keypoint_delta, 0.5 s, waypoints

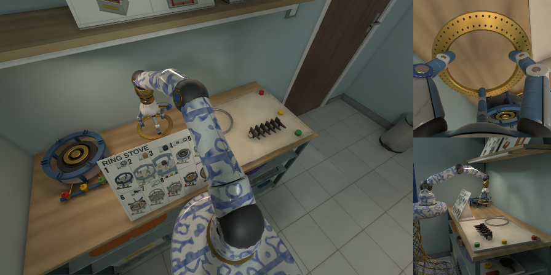R -262 659 598, -2 100 -3, -49 -4 -87, 106, tips 0 -62 147, 53 31 149, -52 30 150. Base. Camera 1600, 0 79 61, 100 0 0

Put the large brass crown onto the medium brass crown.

R500498500520501530482499469t500463488i546525475m454528474 B501512500
